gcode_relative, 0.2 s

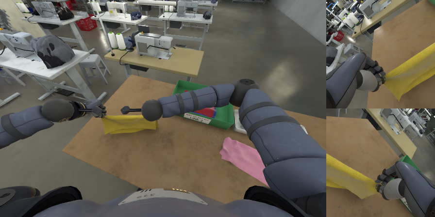R 454 51 138, 3 0 -100, 100 0 3, 0, tips 16 45 122, 22 57 126, 4 56 124, -13 51 122, -28 53 109. L 440 309 157, 4 0 -100, -100 0 -4, 0, tips 16 -44 122, 20 -56 125, 4 -53 124, -13 -51 122, -27 -52 109. Base. Head 0 52. Camera 125 0 620, 61 0 -79, 0 -100 0

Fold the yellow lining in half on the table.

G4 P0
